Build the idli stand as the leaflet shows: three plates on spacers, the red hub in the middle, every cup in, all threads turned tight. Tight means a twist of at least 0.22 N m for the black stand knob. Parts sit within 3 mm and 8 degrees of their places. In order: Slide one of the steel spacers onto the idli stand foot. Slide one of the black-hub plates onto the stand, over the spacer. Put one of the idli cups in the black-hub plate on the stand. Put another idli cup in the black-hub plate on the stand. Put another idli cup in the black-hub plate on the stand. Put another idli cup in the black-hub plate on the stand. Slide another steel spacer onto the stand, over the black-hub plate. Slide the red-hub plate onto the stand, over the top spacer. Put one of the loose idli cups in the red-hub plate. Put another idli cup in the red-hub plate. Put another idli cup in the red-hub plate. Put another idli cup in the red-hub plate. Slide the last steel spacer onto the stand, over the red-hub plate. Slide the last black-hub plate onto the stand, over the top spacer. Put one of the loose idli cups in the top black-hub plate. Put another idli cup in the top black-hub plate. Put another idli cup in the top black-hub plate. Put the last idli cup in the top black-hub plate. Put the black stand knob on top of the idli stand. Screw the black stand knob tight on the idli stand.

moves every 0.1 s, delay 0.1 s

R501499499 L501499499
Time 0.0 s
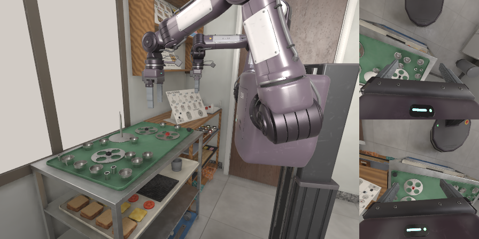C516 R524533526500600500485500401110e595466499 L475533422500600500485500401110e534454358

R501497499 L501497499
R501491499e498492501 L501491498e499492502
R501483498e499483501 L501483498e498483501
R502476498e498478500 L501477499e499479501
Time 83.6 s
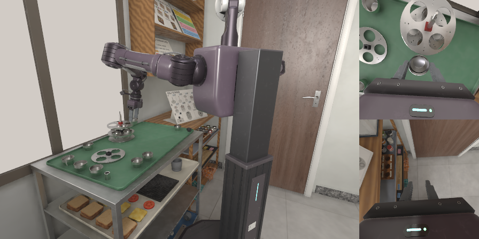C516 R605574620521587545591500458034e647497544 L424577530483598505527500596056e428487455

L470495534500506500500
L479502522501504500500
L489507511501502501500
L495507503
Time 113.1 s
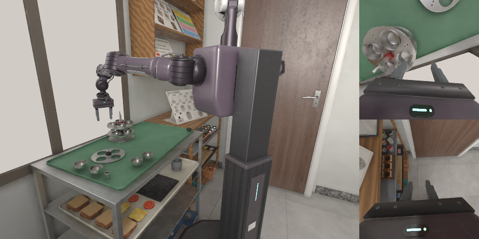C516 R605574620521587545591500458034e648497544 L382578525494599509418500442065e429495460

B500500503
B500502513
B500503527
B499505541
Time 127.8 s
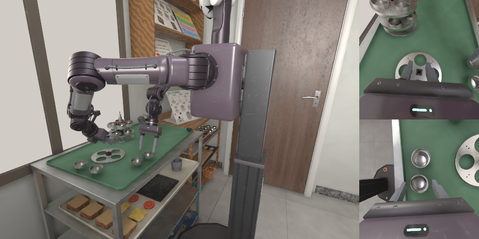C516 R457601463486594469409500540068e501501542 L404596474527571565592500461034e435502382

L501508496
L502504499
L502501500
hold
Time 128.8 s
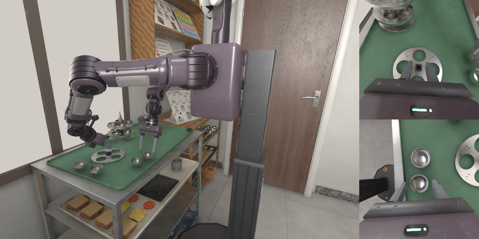C516 R457601464486594469409500540068e501501542 L404600472530571564591499459034e435505383

hold
hold
L502505501500501501500
L502512502
L502517501
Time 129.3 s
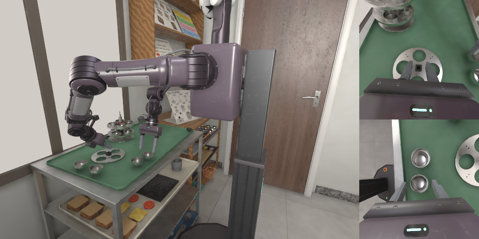C516 R457601463486594469409500540068e501501542 L404601473530571564591500458034e435505384

L501517500
L502512500
L502507500500500500479
L501503500
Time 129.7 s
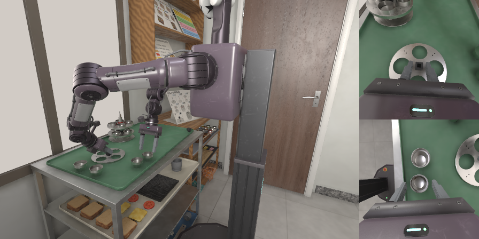C516 R457601464486594469409500540068e501501542 L405607473530571564591500458034e434510387

hold
hold
hold
hold
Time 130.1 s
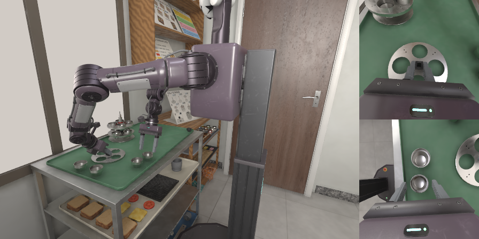C516 R457601464486594469409500540068e501501542 L405609473530571564591500458021e434510387

L501497500
L501491501
L501481503500500500504
L500468509
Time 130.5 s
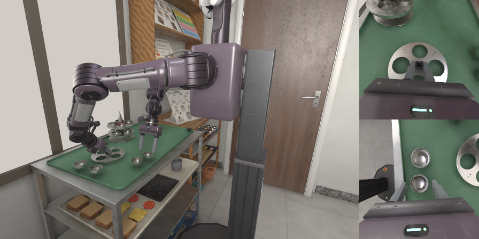C516 R457601464486594469409500540068e501501542 L405608473530571564591500458020e434510387

L497458517500499500500
L495455527
L494456535500498500500
L493458539
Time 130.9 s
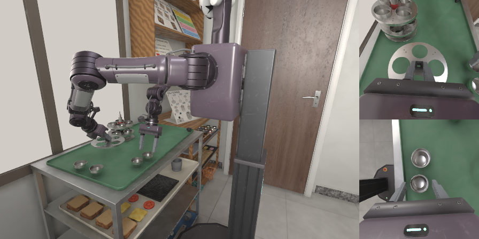C516 R457601463486594469409500540068e501501542 L403589482529571564591500459020e434501387

L493458539501498501500
L494459540501498501500
L494460540500498500500
L494462543500498500500
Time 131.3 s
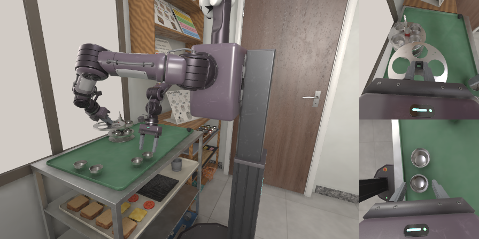C516 R457601464486594469409500540068e501501542 L400572500527571565592500462020e433495397

L495467544
L496476543501499500500
L497487538
L498495528500499501500
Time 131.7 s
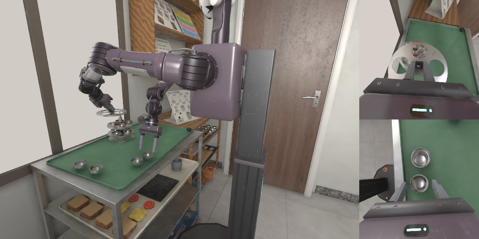C516 R457601464486594469409500540068e501501542 L397560519526570566593500464020e436492414

L499498518500499501500
L501499509
L501499503
L501499500
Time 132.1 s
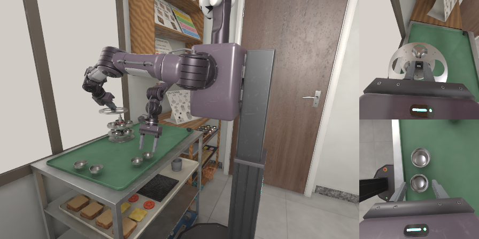C516 R457601464486594469409500540068e501501542 L397559526525571566593500464020e438494424

hold
hold
hold
L502498499
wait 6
L503499498
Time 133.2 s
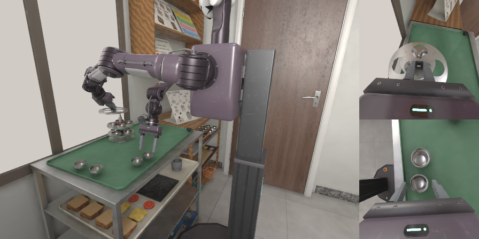C516 R457601464486594469409500540068e501501542 L396559527525571566593500464020e439494425

hold
L502498498
hold
hold
L505499507
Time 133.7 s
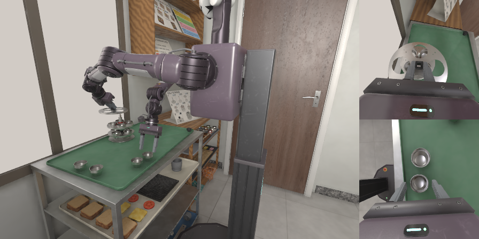C516 R457601464486594469409500540068e501501542 L397559526525571566593500464020e438494424

L508499517
L512500527500499500500
L513501530
L510508521
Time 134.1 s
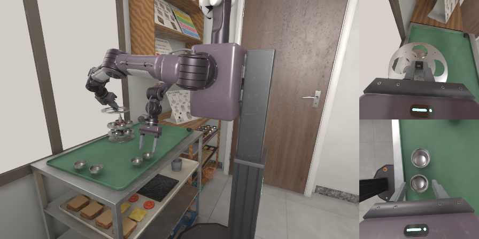C516 R457601464486594469409500540068e501501542 L398560531525571566594500465020e441496431

L506514509
L503515501
R501501499 L502514498
R501507499 L502514497
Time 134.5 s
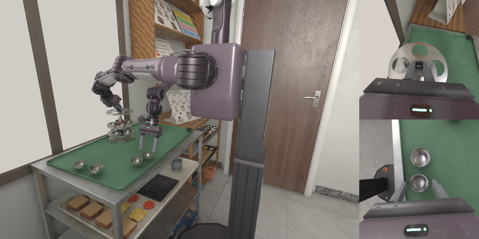C516 R458601464486594469409500540068e501501542 L402565540525571566594500465020e445501438

R501513500 L503513498
R501513500 L503511498
R501509500500500500481 L502507498500500500512
R501504499
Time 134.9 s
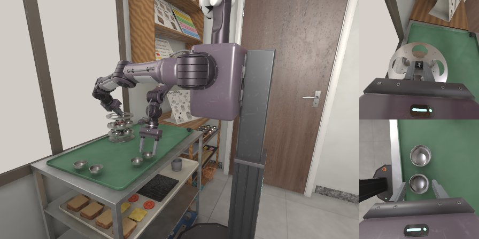C516 R457605464486594469409500540068e500503542 L401571540525571566594500465020e446506439

L502499498
hold
R501500500
L503499497
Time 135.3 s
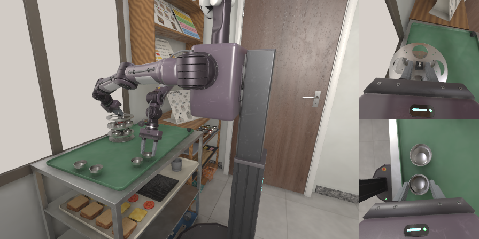C516 R458607464486594469409500540055e500504541 L401572540525571566594500465032e447507441

R501498500
R500491501 L502493493500497500500
R498483502500501501500 L503489487499494500500
R496476507500502500500 L502491476498490500500
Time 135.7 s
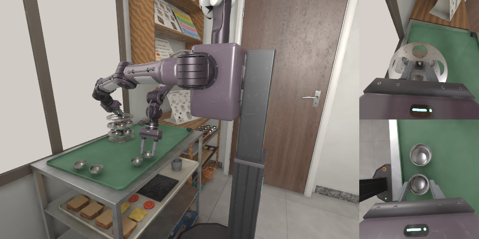C516 R457605464486594469409500540055e500503542 L401572539524571567594500467032e445505438

R493472513500504500500 L503496468496486501500e481492454
R488470519500505500500 L502499462495482501536e485503449
R483469529500507500500 L503504454494478500500e487505445
R477469539500510500500 L503509446494475500500e492502443
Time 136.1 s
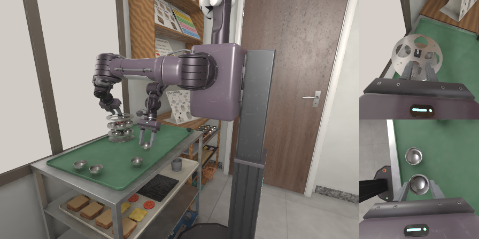C516 R455595469485594469410500544055e504497546 L401569529511574567599500483032e436500416

R474470543500511500500 L504512444494474500500
R475472543500511500500 L505515444494474498500
R475472543500511500500 L505515444494474497500
R475472544500511500500 L505515444493475497500
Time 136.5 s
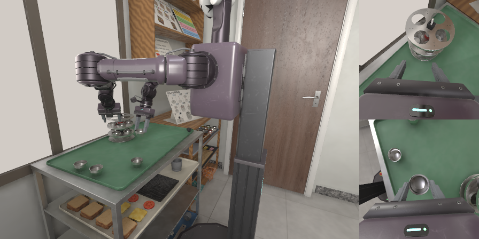C516 R445582486480594472418500557055e511489553 L401574505487579560598500522069e433501392

R474473544500511500500 L506516444493475497500
R474474545500511500500 L507517444494475496500
R473476545501511500500 L507517443495475496500
R472480545501512500500 L507516443495474495500e507500480
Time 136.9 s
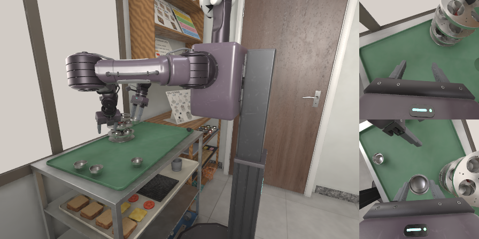C516 R432569508476594476430501572055e516485555 L402582477469586541579500561068e436503377

R470484546500512500500e491495490 L508517443495474494500
R469487547500511501500 L508516444496475494500
R469490548501511501500 L508516444497475494500
R471495545501511500500 L509517446497476494500
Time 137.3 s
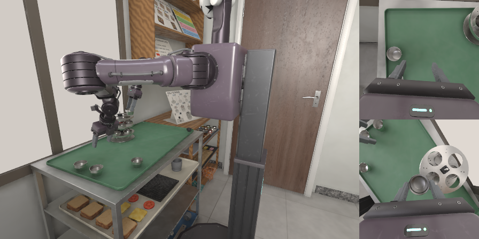C516 R421562526473594480442501582055e513482552 L404588455463590524553499585068e440503366

R473499540501509500500 L508517454498479495500
R478503533500507501500 L506517465498484496500
R486506522500505501500 L505515478499491497500
R494507512501503501500 L503511490499496499500
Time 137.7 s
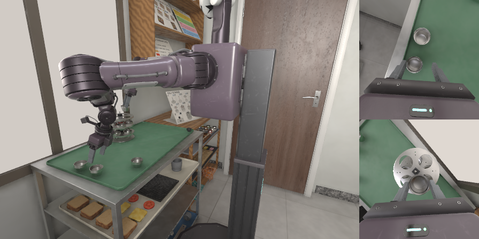C516 R407561547470594484456501590055e504485544 L407597431465594507520499598068e445505358

R499505505 L502507497499498500500
R502504502500501500500 L502503500
hold
L501500500
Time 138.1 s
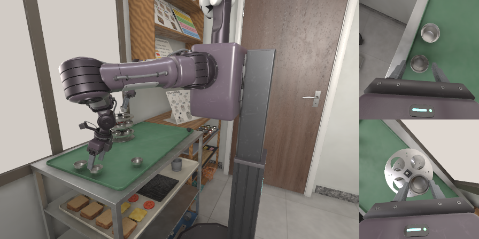C516 R405564551469594486459500591055e501488541 L407601429466594505515500599068e445507357

hold
hold
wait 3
R504499500 L501499502
hold
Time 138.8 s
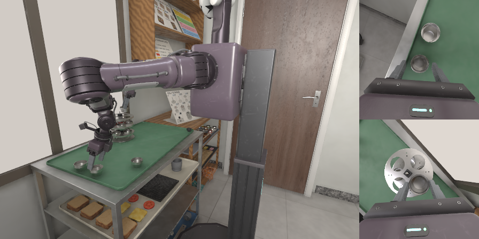C516 R405564551469594486459500591055e501488541 L407601429466594505516500599068e445507357

L501498501
hold
R503500500
hold
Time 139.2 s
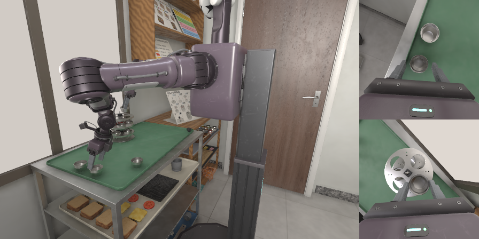C516 R405564551469594486459500591055e501488542 L407601429466594505516500599068e445507358

R503504500
R503511500
R503516500 L501505501
R502519500 L502512501
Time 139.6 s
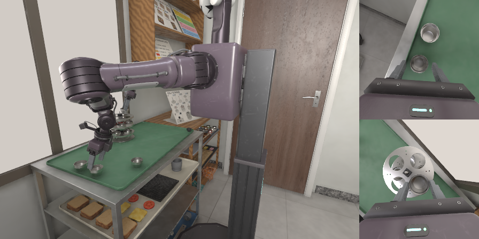C516 R405567551469594486459500591055e501489542 L407601429466594505515500599068e445507358

R502516500 L502513501
R502510500500500500510 L501510501500500500481
R503504500500500500509 L502506500
hold
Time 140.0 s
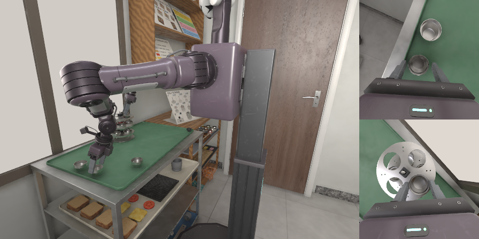C516 R405574551469594486459500591055e501493542 L407606430466594505516500599068e444509359

L501499500
R503499500
hold
hold
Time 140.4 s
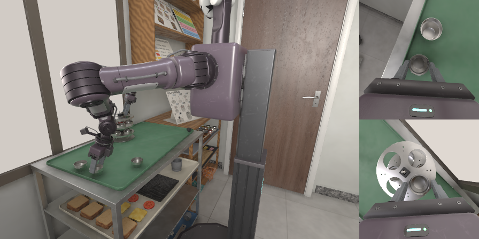C516 R405573551469594486459500591064e501493542 L407607429466594505516500599054e444509359

R504494498500499501500
R506486495
R513482483499497501500
R522484468499494501504
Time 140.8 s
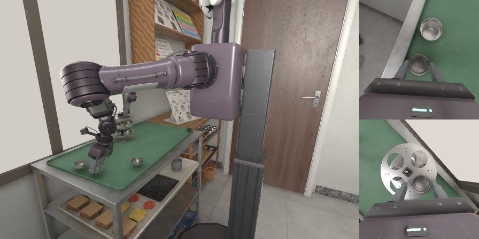C516 R406571550468594486458500591064e502491544 L407607430466594505516500599054e444509359

R528489457499492502500
R530495450498490502500
R530502447498490502500
R528505446498489503500
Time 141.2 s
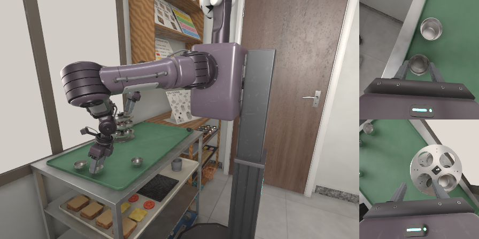C516 R417566529468593480446500584068e513486553 L407607430466594505516500599054e444509359

R526509445498489502500
R525512445497489502500
R524514445497488502500e495506497
R523516447497488502500
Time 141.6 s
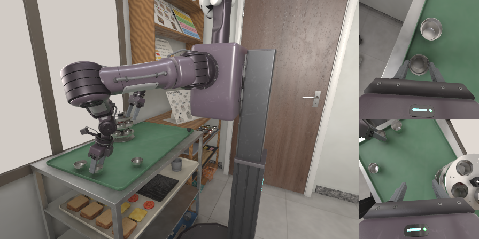C516 R428571504468591472433500574068e516489556 L407607430466594505516500599054e444509359

R523518447497489502500 L501493501
R523520447497489502500 L501485503500501500500e498493503
R522520448497489502500 L502475513500504500500e495490507
R522520448497488502500 L503468527500507500500e490490515
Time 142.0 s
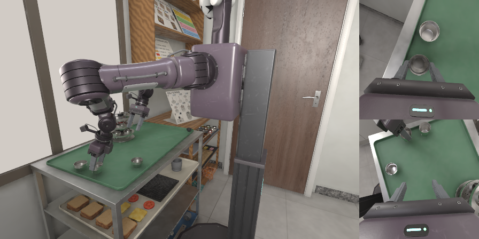C516 R436580480471589463421500561068e511493553 L407602431466594506517500599054e444508359

R522521448497488502500 L503467540500511500500
R522522448497489502500 L503471549500513500500
R520523454497490502500 L503474553500514500500
R517526463497492501500 L503474554500515500500
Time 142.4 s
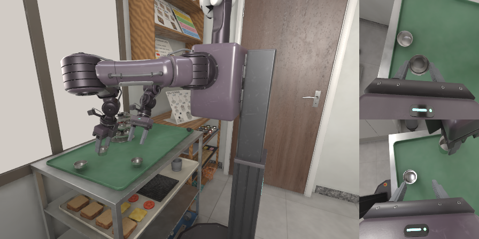C516 R445589457476586455412500547068e503500546 L409589449468594512534500594054e439504368

R512523476498495501500 L503474555500515500500
R506518488 L504475555500515501500e489488544
R503512497500499500500 L504475554500515501500
R502506500 L503475554500515500500
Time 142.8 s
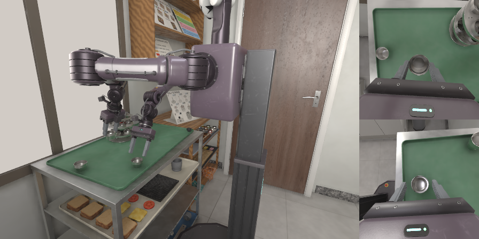C516 R448599448478585452409500541068e499508540 L410579473471594518554500584054e434499386

R501502500 L503476554501515500500
R501501500 L504477554501515500500
L503478555500515500500
L503480555500515501500
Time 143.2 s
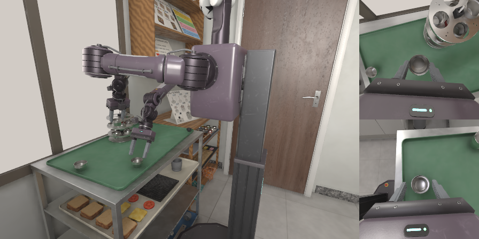C516 R448600447479585452408500540068e499509539 L412568497477594525572500569054e434495404

L502482556501514501500
L502485556501514500500
L501490552500513500500
L500495546500511501500
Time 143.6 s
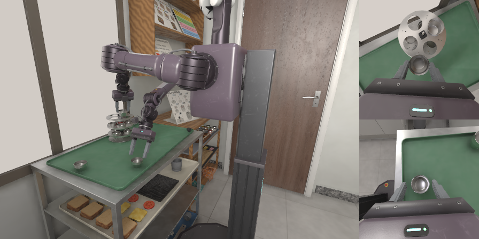C516 R448600448479585452409500540068e499509539 L413562522483594529586499551054e440491427

L500500534501508501500
L501504520501505501500
L500505507
L500504501501501500500
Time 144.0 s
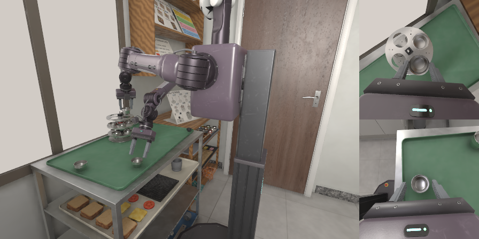C516 R448600448479585452409500540068e499509539 L413563535486594531591500542054e450492444

hold
L501501498
hold
L502500498
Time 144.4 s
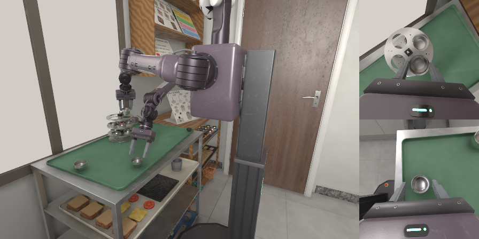C516 R448600448479585452409500540068e499509539 L413564536486594532591499541054e450493445

hold
hold
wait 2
R500499499 L502499497
R499499499 L502500496
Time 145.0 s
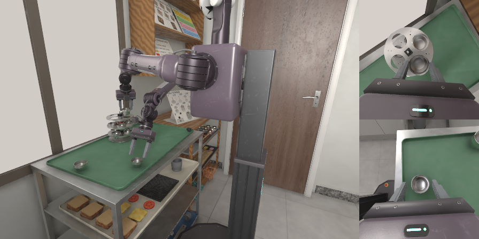C516 R448600448479585452409500540068e499509539 L413564536486594532591499541054e450493445

hold
hold
hold
L502506498
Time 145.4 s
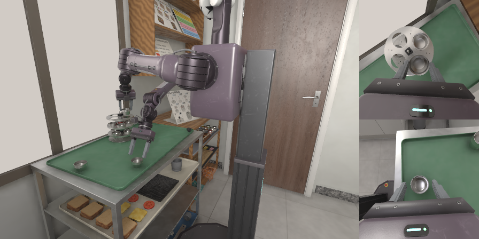C516 R448600448479585452409500540068e499509539 L413564535486594532591499541054e450493444

R501501499 L502513498
R500507499 L501517498
R499513499 L501517499500500501500
R500513499 L502514499
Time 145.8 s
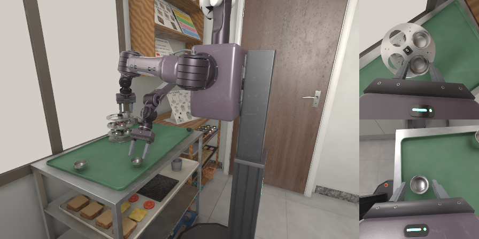C516 R448602448479585452409500540068e498510538 L413569535486594532591500541054e449495444

R501510499500500500481 L502508499500500500510
R501505499 L502503498
hold
hold
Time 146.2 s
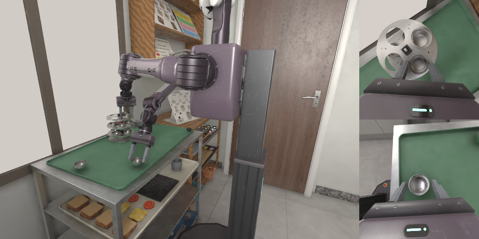C516 R447606447479585452409500540068e498513537 L413574535486594531591500541056e449498444

hold
hold
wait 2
L501498498
L501491496
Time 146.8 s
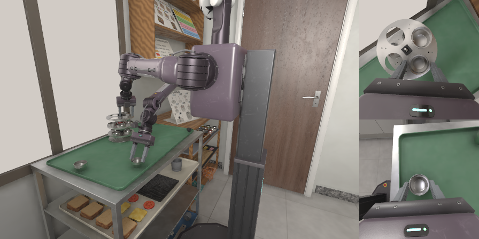C516 R447606447479585452409500540054e498513537 L413573535486594531591500541064e449498444

L500485490500498500500
L496488475501495501500
L493495460502492501504
L490504448503490501500e475499447
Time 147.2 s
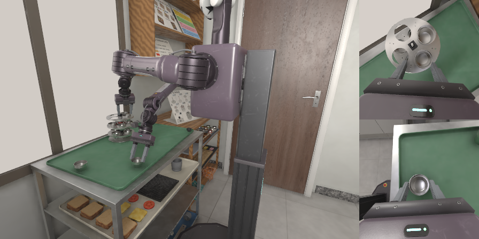C516 R448606448479585452409500541054e498513537 L411569528483593531589501546064e445495438

L488511443503490502500e479505444
L488514442503489502500e485508443
R501498500 L488515443502488501500e491509448
R500490502 L487515444502488502500
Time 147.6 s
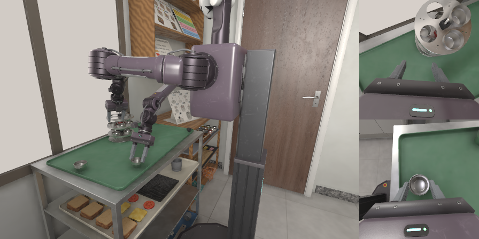C516 R447606447479585452409500541054e498512537 L405574503476591532580500560068e435496412

R497481505499502501500 L486515444502488503500
R489472515500507501500 L486517444502488502500
R481465525500511500500 L486517445502488502500
R473466535500515500500 L485518445502487503500
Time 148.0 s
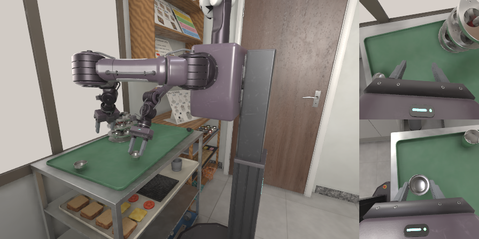C516 R444597452475585453412499547054e500508540 L397581479467589530567500574068e434501389

R468471541500517500500 L485518445502487503500
R466474544500519500500 L485517444502488503500
R465474545500519500500e507486508 L486517445502488503500
R466474545500519500500 L487518451501489503500
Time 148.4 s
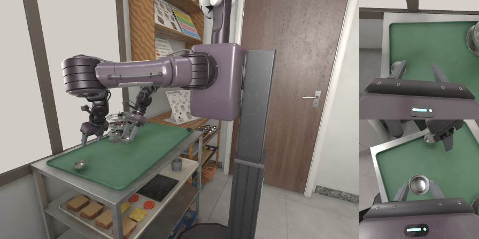C516 R430584470464585461427500569054e505502547 L389590454458587526552500586068e439505369

R466474545500519500500 L490519459501491503500
R467476546500519500500 L494518473501494502500
R467475546500519501500 L497514487500497501500
R468476548501519501500 L499509496500498501500
